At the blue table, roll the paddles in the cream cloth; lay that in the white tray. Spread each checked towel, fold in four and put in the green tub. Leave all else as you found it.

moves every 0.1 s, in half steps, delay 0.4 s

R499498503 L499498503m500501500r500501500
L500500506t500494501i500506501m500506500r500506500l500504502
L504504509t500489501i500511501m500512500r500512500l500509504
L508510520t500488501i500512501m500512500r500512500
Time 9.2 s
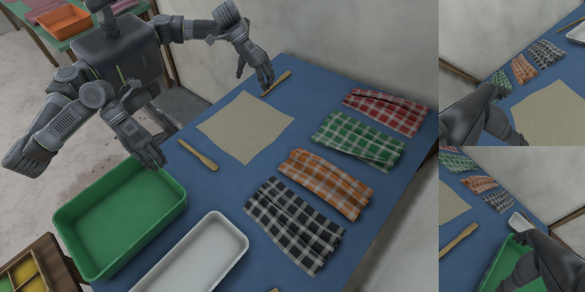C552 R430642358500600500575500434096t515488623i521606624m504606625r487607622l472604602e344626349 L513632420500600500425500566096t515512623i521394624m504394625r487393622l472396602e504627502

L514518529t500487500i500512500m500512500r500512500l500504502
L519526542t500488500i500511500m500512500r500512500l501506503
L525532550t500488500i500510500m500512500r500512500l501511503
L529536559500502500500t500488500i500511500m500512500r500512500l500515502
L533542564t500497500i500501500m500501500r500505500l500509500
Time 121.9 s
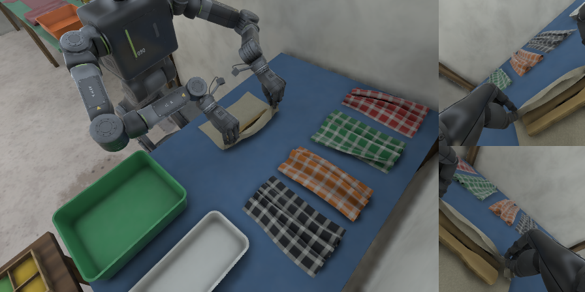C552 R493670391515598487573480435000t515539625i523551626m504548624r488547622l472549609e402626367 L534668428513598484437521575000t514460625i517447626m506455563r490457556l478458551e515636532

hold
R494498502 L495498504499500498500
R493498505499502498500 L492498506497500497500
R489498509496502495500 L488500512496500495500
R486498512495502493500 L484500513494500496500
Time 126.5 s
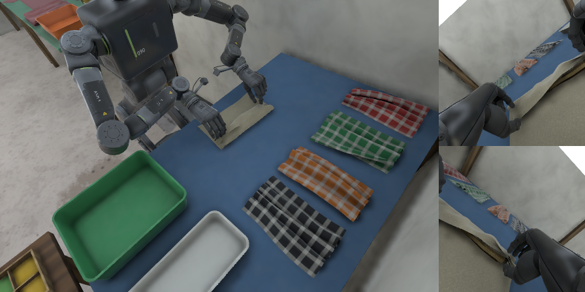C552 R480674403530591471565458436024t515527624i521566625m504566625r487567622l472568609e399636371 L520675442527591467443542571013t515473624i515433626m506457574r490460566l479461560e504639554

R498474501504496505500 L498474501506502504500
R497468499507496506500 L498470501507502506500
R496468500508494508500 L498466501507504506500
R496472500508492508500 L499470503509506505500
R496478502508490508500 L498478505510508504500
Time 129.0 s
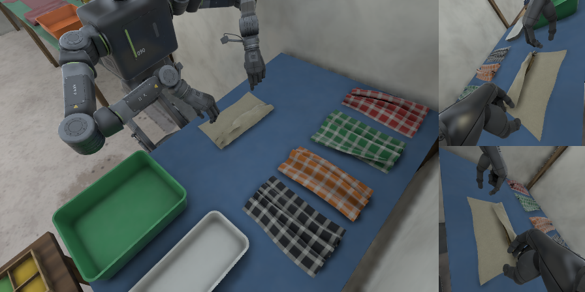C552 R469663415501600500600499492024t515527624i521566625m504566625r487567622l472568609e389616359 L515663455501600499492501600013t515473624i515433626m506457574r490460566l479461560e514615557

Ri500501500
Rt500496501i500506501m501496497r500499499
Rt499484503i498519503m501484486r501488493l502495499
Rt500472501i496527501m502477467r502477476l505481489
Rt500468498i494529497m502485462r503476457l507472471
Rt501476497i496520496m501495471r501489459l505479461
Rm500499486r501498473l502491467
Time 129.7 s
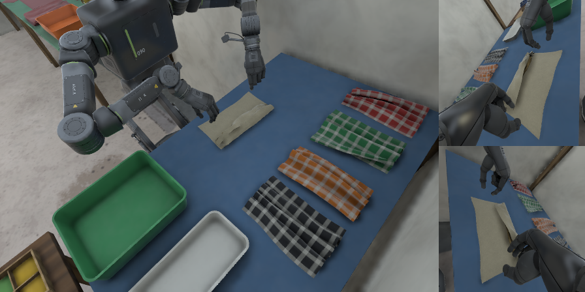C552 R469663415500600500600500494031t515521626i521575627m504559620r487563619l473567609e389616359 L514663455500600500494500600013t515473624i515433626m506457574r490460566l479461560e514615557

Rt500496499m500498493l500499481
Rm500500495r500500495
Rt500507501i500497501l500501497 Lt500502500i500498500
Rt500513501i500492501 L498498501t500504500i500496500
R496500502t500515501i500489501 L498500501
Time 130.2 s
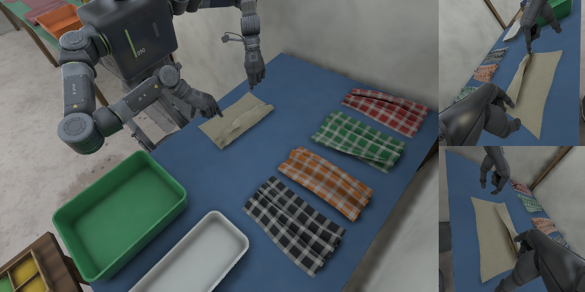C552 R469663415500600500600500494070t515488623i515605624m506543578r490540568l479538563e389616359 L514663455500600500494500600013t515473624i515433626m506457574r490460566l479461560e514615557

R494502502t500512500i500488500 L497502503500502500500t500502500
R493504503t500512500i500488500 L495504504
R493506503502498499500t500513500i500487500 L494506507500504500500
R491508504t500513500i500487500 L492508508499506498500
R491512504500498500500t500511500i500488500e495500498 L492510508
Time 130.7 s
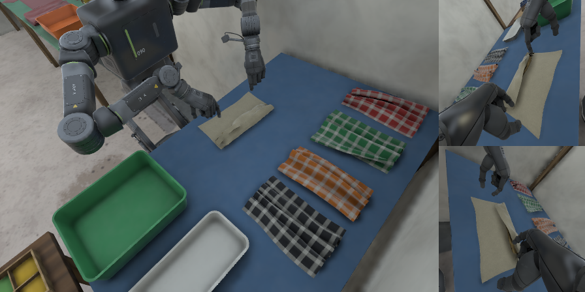C552 R468663415500600500600500494049t515504624i515593625m506544575r490540566l479539560e389616359 L514663456500600500494500600019t515477624i515430626m506457574r490460566l479461560e514615558

R489512505t500499500i500498500 L492510508502506499500
R489512505500498500500t500505499i500493499m500500498r500500499l500500498 L492512508502506499500
R489514505t500501500i500496500m500500499r500499500l500500499 L492514508500506500500
R489516505500498500500t500503500r500500501 L490516508500506500500
R490516506499498498500t500502500i500498500m500500501r500500501 L493514509500506500500
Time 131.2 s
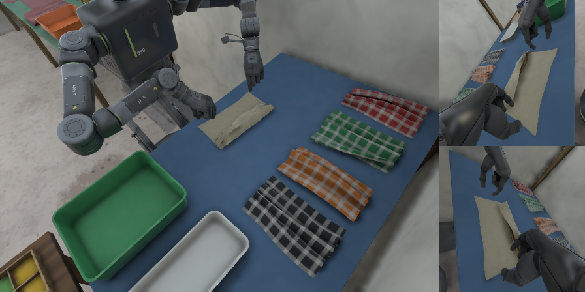C552 R467665416500600500600500495024t515520625i515575625m506543575r490540566l479539560e388617359 L513666457500600500498500600019t515477624i515429626m506457574r490460566l479461560e513615559

R492514506t501510498i501491498m500500499r500501498l501500499 L493514509500506500500
R491514504t500501500i500499500m500500501r500500499l500500501 L495514509
R491516504500498500500t500506499i500494499m500500499r500500499l500500499 L494516507500504500500
R493516503t499496501i499504501m500500501r500500501l500500501 L495514504
R494514502 L494514502500502500500
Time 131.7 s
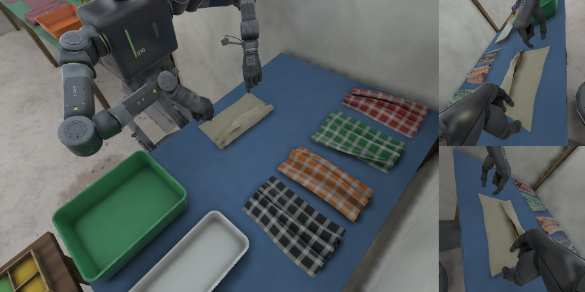C552 R465669417500600500600500496016t516525624i516568625m506543573r490540566l479539559e386620359 L512669460500600500503500600019t515477624i515429626m506457574r490460566l479461560e512615561

R496514500 L496514502500502500500
R497514499 L498514501
R499516498 L497514499
R499516498 L497516499
R498518501 L497518499
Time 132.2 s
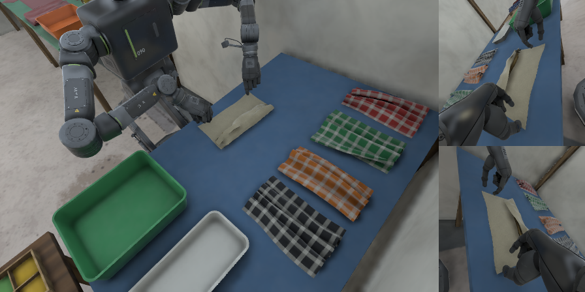C552 R463673418500600500600500497018t515524624i515570625m506543574r490540566l478539560e385622360 L511674461500600500505500600019t515477624i515429626m506457574r490460566l479461560e511615562

R498516501 L500516500
R498516501 L500514500
R497512499 L500510500
R497508499 L497508499
hold
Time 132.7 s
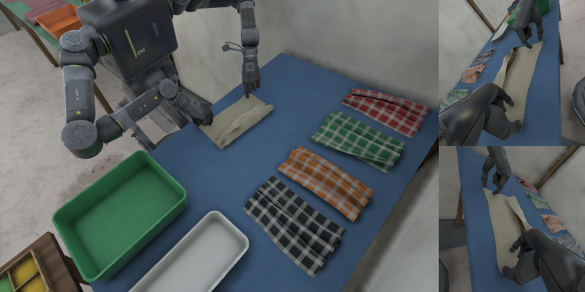C552 R463678418500600500600500497018t515523624i515570625m506543574r490540566l478539560e384625361 L511678461500600500506500600019t515477624i515429626m506457574r490460566l479461560e511617561

hold
hold
R502500499t500505500i500495500 L497502499t500495500i499505500
L498502496
R504500498t500505500i500495500 L498502494t500495500i500506500
R504500498t500505500i500494500 Lt500496500i501507500
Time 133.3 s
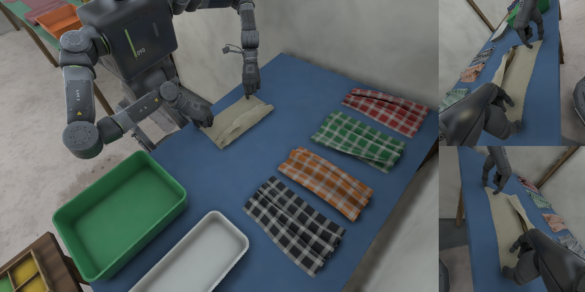C552 R463679418500600500600500497018t515524624i515570625m506543574r490540566l478539560e384626361 L511679461500600499506501600019t515477624i515430626m506457574r490460566l479461560e511618561

R506500498i500494500 L498502496t500496500i501507500
R504500498t500504500i500494500 L498502496t500496500i501508499
R504500498t500504500i501493500 L498502496t500496500i501508499
R504500498t500504500i501493500 L498502496t500496500i501507500
R504502498t500504500i501492499 Lt500495500i501506500
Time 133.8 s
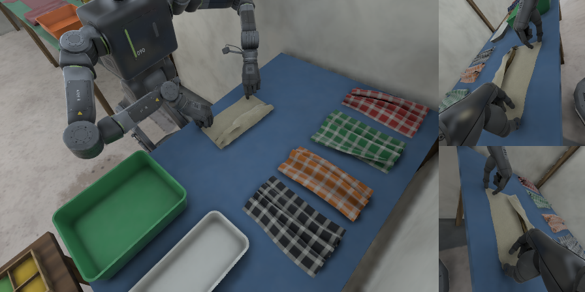C552 R464679418500600500600500497008t515530624i515564626m506543574r490540566l478539560e385626361 L511679460500600499506501600009t515470624i515436626m506457574r490460566l479461560e511618560

R502502499t500505500i501491499 L501502497t500495500i501507499
R502502499t500505500i501492499 L501502497t500495500i501508498
R502502499t500505500i501492498 L498502496t500495500i501508498
Rt500505500i501493498 L499502498t500495500
R500500500t500507499 Lt500493500
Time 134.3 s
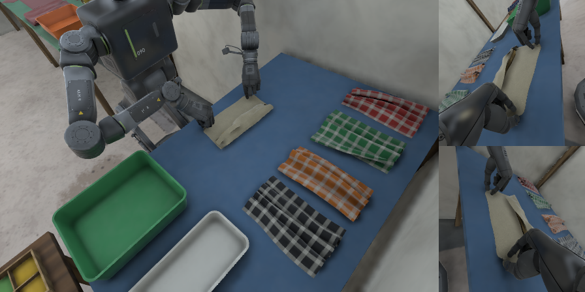C552 R466679418501600500600499497000t515536625i516556627m506543574r490540566l478539560e386626361 L511679459500600499506501600000t515464625i516444626m506457574r490460566l479461560e512619559

Rt501506498 Lt500492499i500503499
Rt501510497i502491497m500500498r500500498l501500498 Lt500492499
Rt501513495i502487495m500500497r500500497 Lt501492497i501504499r500500499
Rm500500497r500500497l501500497 Lt501488495i502511496m500500497r500500497l500500498
Rm500500497r500500497 Lt501485495i502514495l501500497
